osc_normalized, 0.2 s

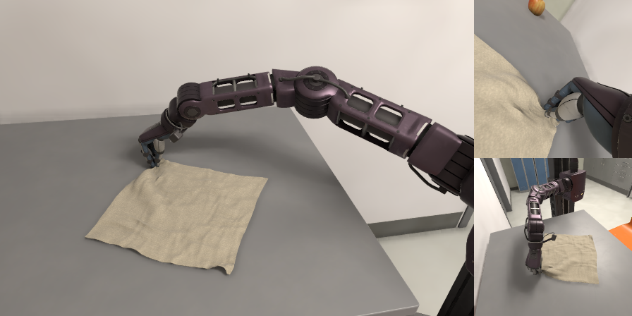R 507 -633 747, 0 0 -100, 71 -70 0, 0, tips 11 35 105, 19 43 106, 4 44 106, -11 38 103, -23 40 91. Camera 739 160 1327, -41 -71 -57, -88 48 4

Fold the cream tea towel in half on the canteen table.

[-0.032, 0.035, 0.126, 0.000, 0.000, 0.000, 1.00, 0.000, 0.000, 0.000, 0.000, 0.000, 0.000, 0.000, 0.000, 0.000, 0.000, 0.000, 0.000, 0.000, 0.000, 0.000]
